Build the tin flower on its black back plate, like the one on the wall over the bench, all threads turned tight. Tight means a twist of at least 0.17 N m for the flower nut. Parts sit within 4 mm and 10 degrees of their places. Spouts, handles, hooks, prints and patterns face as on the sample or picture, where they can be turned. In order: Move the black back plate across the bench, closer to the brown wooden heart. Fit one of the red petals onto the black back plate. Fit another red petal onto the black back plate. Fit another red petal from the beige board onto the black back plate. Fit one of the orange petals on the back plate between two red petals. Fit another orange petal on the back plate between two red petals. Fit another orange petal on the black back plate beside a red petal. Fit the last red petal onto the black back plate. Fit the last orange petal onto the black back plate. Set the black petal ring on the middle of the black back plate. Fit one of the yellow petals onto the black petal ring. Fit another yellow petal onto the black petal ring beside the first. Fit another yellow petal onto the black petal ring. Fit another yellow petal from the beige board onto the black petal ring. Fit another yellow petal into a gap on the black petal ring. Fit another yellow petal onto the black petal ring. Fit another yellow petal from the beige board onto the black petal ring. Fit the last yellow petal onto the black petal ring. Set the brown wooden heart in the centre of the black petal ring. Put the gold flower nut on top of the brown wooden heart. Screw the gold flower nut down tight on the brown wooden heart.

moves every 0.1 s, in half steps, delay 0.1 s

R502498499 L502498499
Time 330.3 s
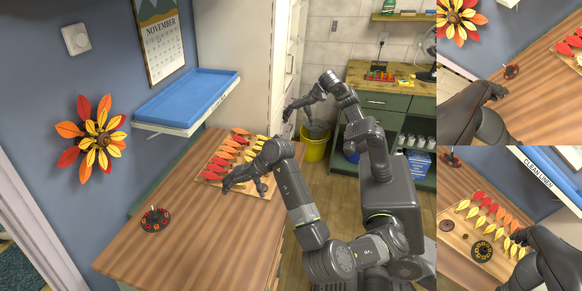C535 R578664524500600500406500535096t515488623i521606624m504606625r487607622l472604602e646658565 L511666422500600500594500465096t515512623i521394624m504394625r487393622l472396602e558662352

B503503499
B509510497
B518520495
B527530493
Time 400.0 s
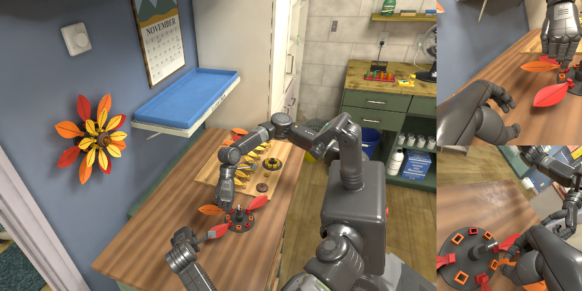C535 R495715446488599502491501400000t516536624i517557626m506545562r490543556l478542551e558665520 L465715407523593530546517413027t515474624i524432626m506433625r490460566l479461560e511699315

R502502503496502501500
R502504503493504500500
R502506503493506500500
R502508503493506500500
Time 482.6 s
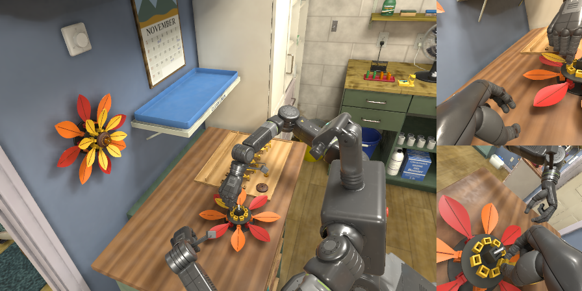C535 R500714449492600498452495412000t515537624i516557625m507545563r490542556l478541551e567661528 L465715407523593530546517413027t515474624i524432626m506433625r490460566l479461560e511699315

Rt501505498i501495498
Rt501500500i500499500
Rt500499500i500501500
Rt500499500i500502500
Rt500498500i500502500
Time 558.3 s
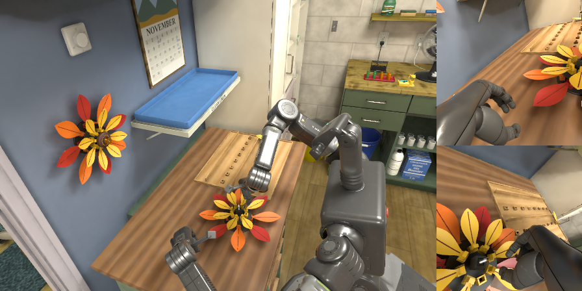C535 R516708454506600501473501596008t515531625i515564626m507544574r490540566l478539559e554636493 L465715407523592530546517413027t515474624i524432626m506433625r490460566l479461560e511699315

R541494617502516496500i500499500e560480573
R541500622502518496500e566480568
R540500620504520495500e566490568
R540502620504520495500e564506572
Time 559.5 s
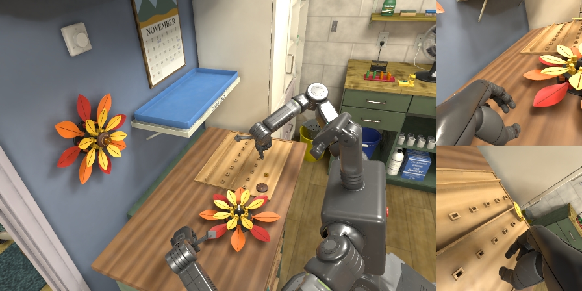C535 R540709529516599498512500599008t515531625i515563626m507544574r490540567l479539560e597639535 L465715407523593530546517413027t515474624i524432626m506433625r490460566l479461560e511699315

R541504622502518496500
R540504620501518494500
R539504621501518494500
R539506621502518496500
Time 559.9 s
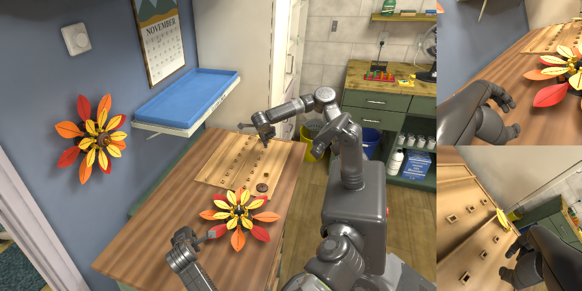C535 R549710555519598496525499597008t515531625i515563626m507544574r490540567l479539560e610647542 L465715407523593530546517413027t515474624i524432626m506433625r490460566l479461560e511699315

R536508611502516496500
R532512596500512497500e514534512
R524516572502508499500e510540513
R515520546e503534510
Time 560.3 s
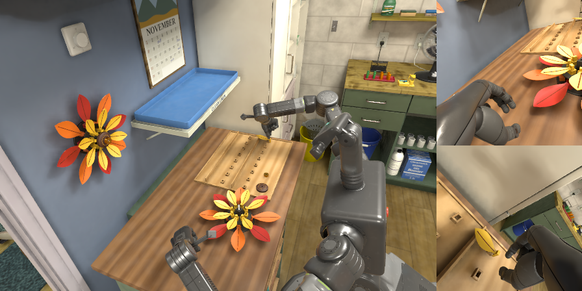C535 R556713577521598493535499594008t515531625i515563626m507544574r490540567l479539560e615653544 L465715408523593530546517413027t515474624i524432626m506433625r490460566l479461560e511699315

R507514522
R503506508
hold
hold
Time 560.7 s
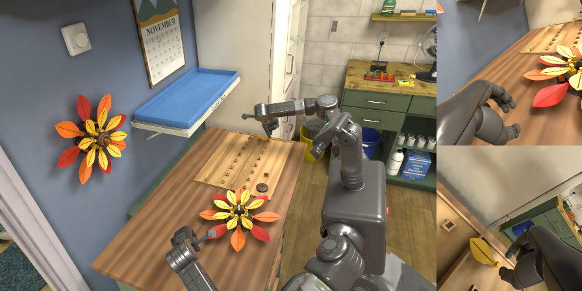C535 R558716582521598494536498593008t515531625i515563626m507544574r490540567l479539560e616658546 L465715407523593530546517413027t515474624i524432626m506433625r490460566l479461560e511699315

hold
hold
R500496497
R501496494
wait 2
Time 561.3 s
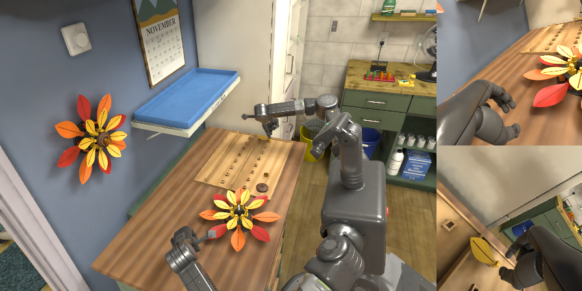C535 R557716581521598494535498593008t515531625i515563626m507544574r490540567l479539560e616658546 L465715408523593530546517413027t515474624i524432626m506433625r490460566l479461560e511699315

hold
R500506500
R500516500
R500522500
R502522499
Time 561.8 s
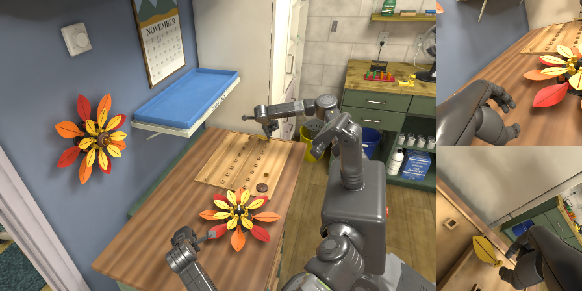C535 R557718581521598494535498593008t515531625i515563626m507544574r490540567l479539560e616659546 L465715407523593530546517413027t515474624i524432626m506433625r490460566l479461560e511699315

R502518499501500502500
R502512499
R502504499
hold
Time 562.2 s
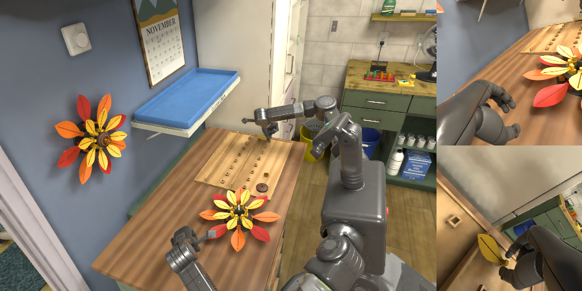C535 R557722581521598495535498593008t515531625i515563626m507544574r490540567l479539560e615660546 L465715408523593530546517413027t515474624i524432626m506433625r490460566l479461560e511699315

hold
Rt500505500i501494500
hold
Rt500505500i501494500
Rt500505500i501494500
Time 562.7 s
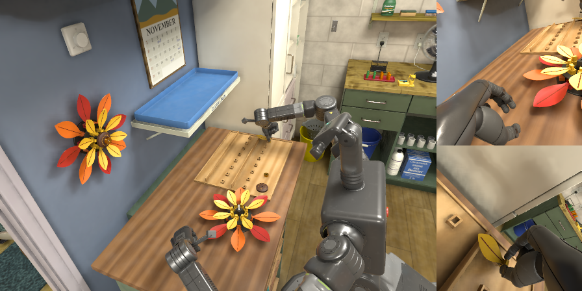C535 R557722581521598495535498593001t515534625i516558626m507544574r490540567l479539560e615660546 L465715408523593530546517413027t515474624i524432626m506433625r490460566l479461560e511699315

Rt500501499i500498499
Rt501505498i501494498m500500499r500500499l500500499
Rt501510496i501491496m500500497r500500497l500500497
Rt501512496i502489496l501500497
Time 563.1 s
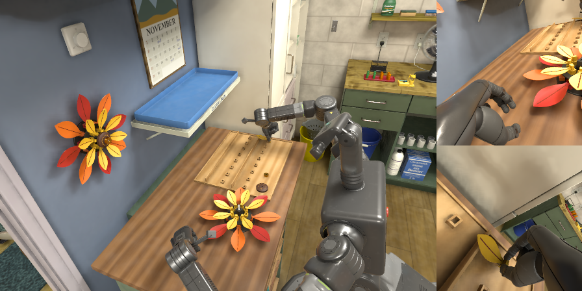C535 R557722581521598495536498593000t515536624i516556626m507544573r490540566l479539559e615660546 L465715407523593530546517413027t515474624i524432626m506433625r490460566l479461560e511699315

Rm500500497r500500497l501501497
Ri502489496m500500497r500500497l501501497
Rm500500497r500500497
Rm500500497r500500497l500500498
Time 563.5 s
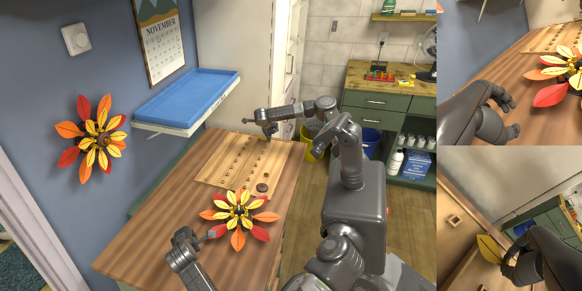C535 R557722581521598495535498593000t515537624i517556625m507544569r490540562l479540555e615660546 L465715408523593530546517413027t515474624i524432626m506433625r490460566l479461560e511699315

hold
R502496499m500500497r500501497l500501498
R502480499
R500464493m500500497r500501498l500501498
R490452467500490500500
